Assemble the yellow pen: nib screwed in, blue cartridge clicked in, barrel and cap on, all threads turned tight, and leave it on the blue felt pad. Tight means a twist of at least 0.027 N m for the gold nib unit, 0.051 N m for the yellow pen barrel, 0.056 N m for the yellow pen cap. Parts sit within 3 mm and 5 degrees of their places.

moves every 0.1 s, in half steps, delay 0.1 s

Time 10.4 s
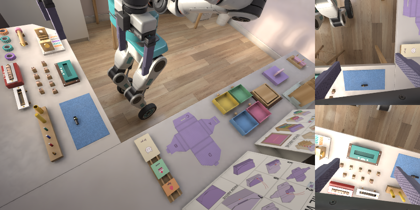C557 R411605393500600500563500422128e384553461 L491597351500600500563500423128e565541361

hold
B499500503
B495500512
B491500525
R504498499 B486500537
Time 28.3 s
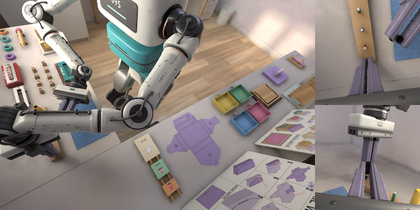C557 R427644302488506401401500513011e385608415 L424659285500600500584500554004e497597300

L503436506
L504422512500494500500
L505418519500488498500e499464490
L508428527502478498500e502458488
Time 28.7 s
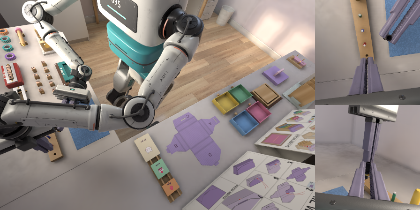C557 R427644302488506401401500512011e385608415 L425644287499600500582501557004e497591298

L510442537502462500500e508456485
L512464543500452500500e512466486
L512484543500448500500e511480490
L510496537502452500500e507492495
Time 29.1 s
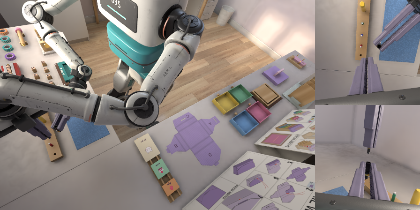C557 R427643302488506401401500512011e385608415 L427633295500600499562501579004e500584295

L506500527502466500500
L504500516502480500500
hold
hold
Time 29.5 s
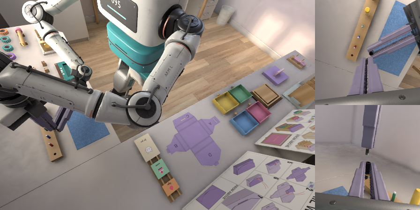C557 R427644302487506401401500513011e385608415 L428633300500600500543500591004e500584295

hold
L499504504
L497508509
L496510511
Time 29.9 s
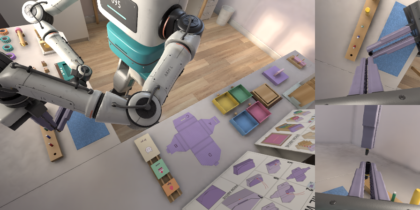C557 R427644302488506401401500513011e385608415 L428633301500600500543500590004e500585295

L496510511
L497510509500500502500
L497512509
L499514504
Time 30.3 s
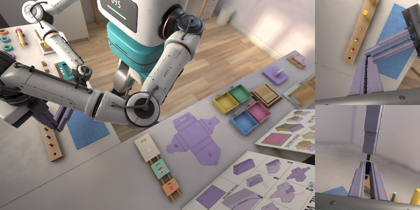C557 R427644302488506401401500513011e385608415 L427636303499600500543500590004e500586295

L498514502
L500510500
L500508500
L500506500
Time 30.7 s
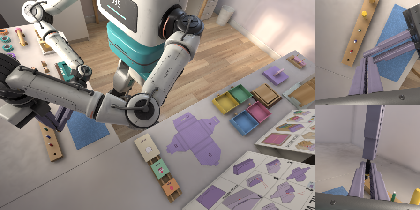C557 R427644302487506401401500513011e385608415 L427638303499600500543500590004e500588295

hold
hold
hold
L500506500
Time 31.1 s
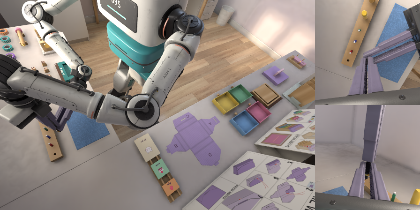C557 R427643302487506401401500513011e385608415 L427639303499600500543500590004e500588295

L500514500500508500500
L500512500498548500500
L502508500498592500500
L502506500500614500500
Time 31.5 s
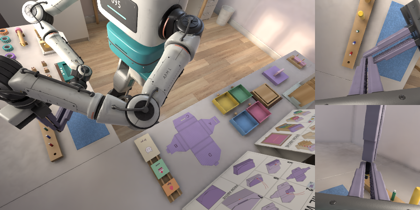C557 R427644302487506401401501513011e385608415 L427640304499600500564501577004e501588295

L502508500500618498500e501486496
L502508500498618498500e501484496
L502508500498618498500e502490498
L502508500500620498500e502490498
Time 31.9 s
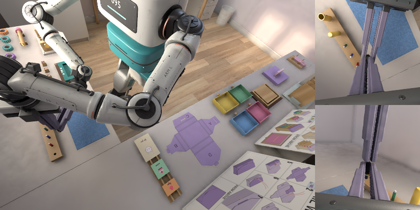C557 R427644302488506401401501513011e385608415 L427640304499600500600501499004e501585294

L502510500500620498500
L502510500500618498500
L504508499500618498500
L504508499498618498500
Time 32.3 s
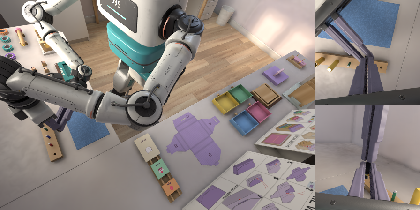C557 R427644302488507401401501513011e385608415 L427640303500600501561501421004e501583294

L502510500498618498500
L502510500500618498500e502490498
R500496500 L502510498500618498500
L504510497500618498500
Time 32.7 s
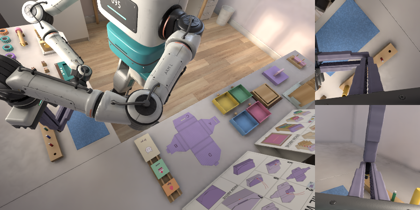C557 R427644302488506401401501512011e385608415 L427640303500600500476500403004e501581294

L502510498498618498500
L502510498498618498500
L502510498498620498500e498494500
L502510498498620498500e498494500
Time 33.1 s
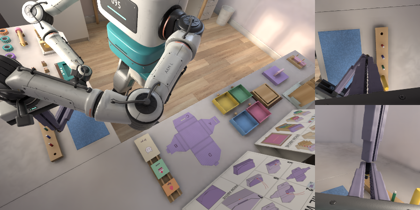C557 R427644302487506401401501513011e385608415 L427640303500600500409500458004e501580294

L502512498498618498500e504492497
L502512498500618498500
L500508498500618498500
L500508500498618500500
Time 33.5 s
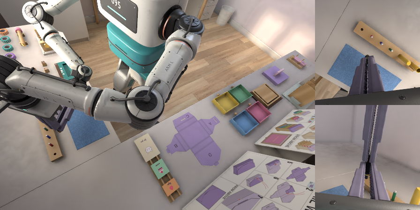C557 R427644302487507401401501513011e385608415 L427640303500600500411500545004e501578293

L500510500498618500500
L500512500500618498500
L500510500500610498500e502496500
L502510500500568500500
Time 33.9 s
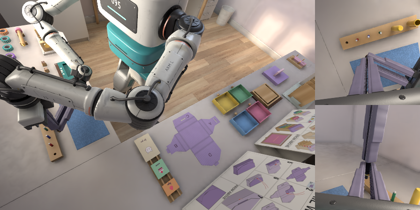C557 R427644302487507401401501513011e385608415 L427640303499600500478500598004e501577293

L502510500500524500500
hold
hold
L500510500500500500510
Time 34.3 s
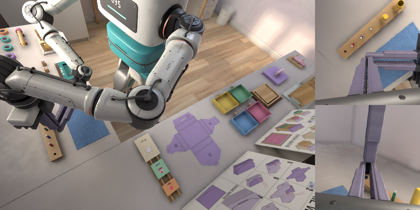C557 R427644302487507401401501513011e385608415 L427640303499600500498500600004e502577293

hold
hold
hold
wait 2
L500504500500492500500
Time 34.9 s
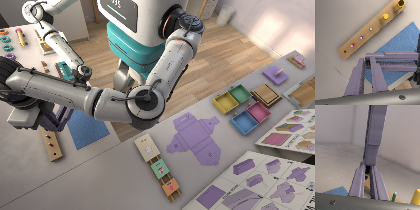C557 R427643302488506401401500512011e386608415 L427641303499600500498500600014e502577293

L500504500500450500500
L500504500500406500500
L500504500500386500500e500502500
L500504500498382500500
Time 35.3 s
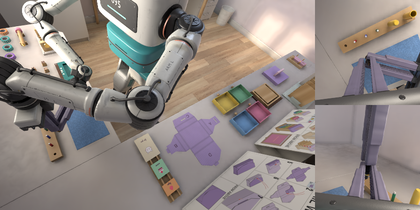C557 R427644302487506401401500513011e385608415 L427641303500600500453500588013e501578293

L500502500498382502500
L498502500500382502500
L500504500500380500500
L500504498500380500500e498504502
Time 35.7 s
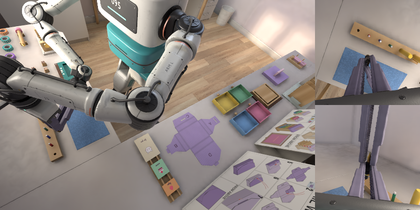C557 R427644302487506401401501513011e385608415 L427641303500600500402500518014e501580294

L498504500500382502500
L498502502500382502500
L498504502500382502500e500508500
L498502500500382502500
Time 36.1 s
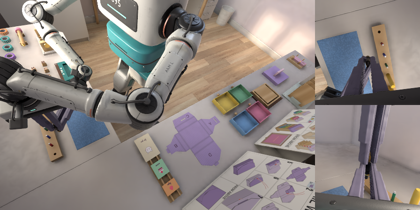C557 R427644302487506401401500513011e386608415 L427641303500600500425500434014e501581294

L500502500500382500500
L500502502500382500500
L496502503500382502500e502502500
L498502500500382502500
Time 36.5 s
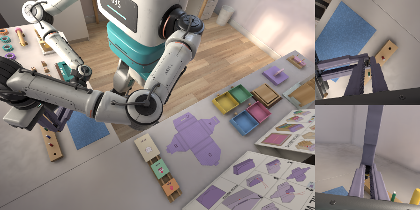C557 R427644302488506401401500513011e385608415 L427641303500600500505500400013e501582294

L500502500500382500500
L500502500500382500500
L498502500498382502500
L498502500498384502500
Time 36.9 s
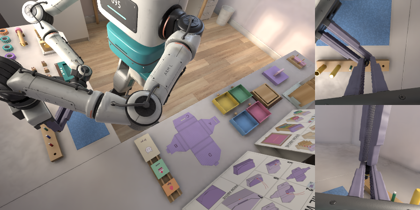C557 R427644302487506401401501513011e385608415 L427641303500600500581500442013e501584294

L498502500500384502500e498508502
L498502498500382502500
L500502498500382502500
L498502502500382502500e500510502
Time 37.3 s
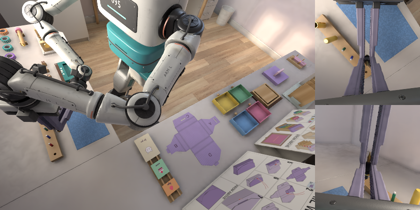C557 R427644302487506401401500513011e385608415 L427641303500600500596500527014e501587295

L498502502500382502500
L498500500500392502500
L500502500500432502500
L500502500500476500500
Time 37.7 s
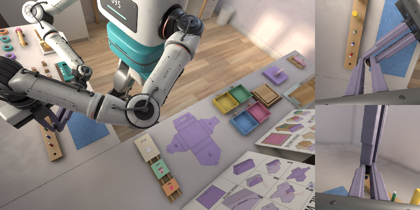C557 R427644302488506401401500513011e385608415 L427641303500600500546500589014e500589296

hold
hold
L500502500500500500486
hold
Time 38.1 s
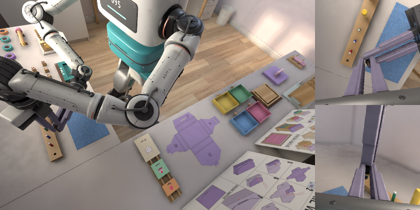C557 R427644302487506401401500513011e385608415 L427641303500600500542500591014e500589296

hold
hold
L500500500500510500500
L500500500500550500500
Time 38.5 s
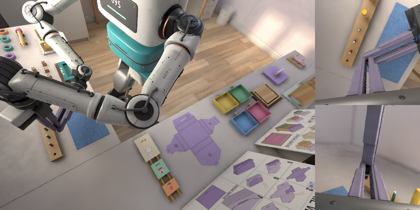C557 R427644302487506401401500513011e385608415 L427641303500600500545500589006e500589296

L500502500500594500500e503488495
L500502500500614500500
L500502500500616500500
L500502500500616500500
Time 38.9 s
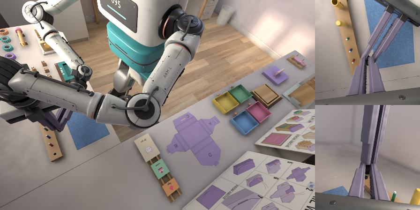C557 R427644302487506401401500513011e385608415 L427641303500600500595500531006e501586295

L500502500498618500500e503486495
L500502500498618500500
L500502498500618498500
L500502498500618498500
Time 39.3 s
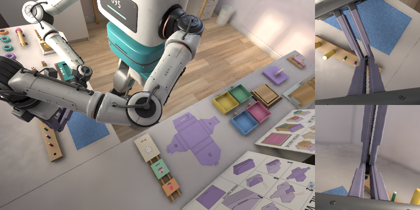C557 R427644302487506401401500513011e386608415 L427641303500600501584500445006e501584294

L500502500498618500500e500490498
L500502500498618500500
L500502500498618500500
L500502500500618500500
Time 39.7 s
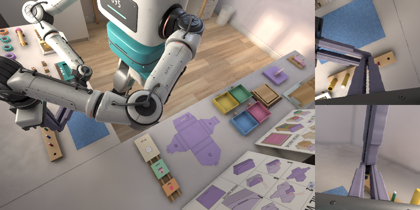C557 R427644302487506401401500513011e386608415 L427641303500600500509500400006e501582294

L500502500500618498500e502486498
L500502500498618500500
L500502500498616500500
L500502498500616500500
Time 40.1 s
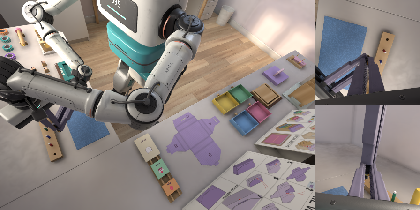C557 R427644302487506401401500513011e386608415 L427641304500600500428500430006e501580294

L500502498500618500500
L500502500498618500500
L500502500498618500500e502488498
L500504500500618500500
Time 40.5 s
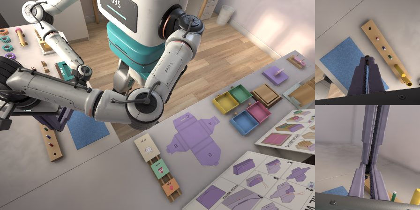C557 R427644302487506401401500513011e386608415 L427641303500600500401500513006e501579293

L500504498500618500500
L500502498500618500500
L500502500498618500500
L500502500498618500500
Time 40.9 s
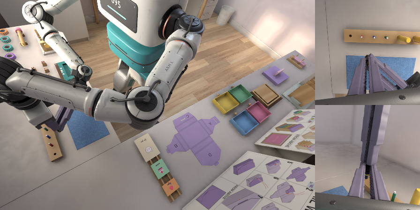C557 R427644302487506401401500513011e385608415 L427641303500600500448500586006e501578293

L500504500500608498500e500492500
L500504498500568500500
L500504500500524500500
hold
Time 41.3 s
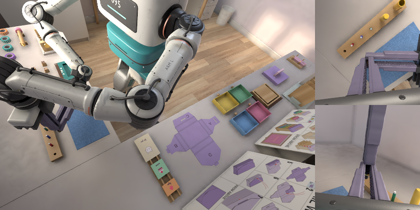C557 R427644302487506401401500513011e386608415 L427641303500600500498500600006e501577293

L500502500
L500502500500500500510
L500502500500500500508
hold
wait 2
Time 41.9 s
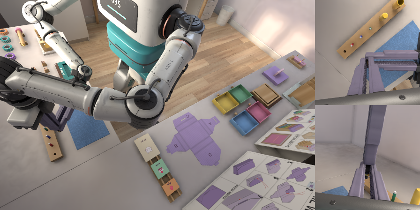C557 R427644302487506401401500513011e385608415 L427641303500600500499500600015e501577293

hold
L500504500500490500500
L500504500500448502500
L500502500500404502500
